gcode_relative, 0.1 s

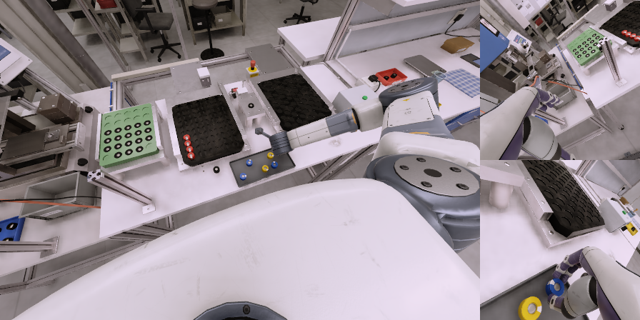R 406 -361 882, 1 0 -100, 50 -87 0, 24, tips 15 28 125, 24 67 126, 6 67 126, -10 40 66, -21 39 59. L 163 495 1257, 0 0 -100, -100 0 0, 96, tips 15 12 123, 21 -106 124, 4 -106 125, -13 -107 122, -28 -104 102. Base. Head -23 62. Camera 110 -25 1538, 43 -19 -88, -39 -92 0

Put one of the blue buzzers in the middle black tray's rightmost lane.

T1 G91 G1 X0.1 Y-0.3 Z14.0 A0.0 B0.0 C0.0 S7.7
T1 M100 (thumb) 0.3 -1.7 1.7
T1 M100 (index) -0.1 -0.6 1.0
T1 M100 (little) 1.0 0.0 -1.3
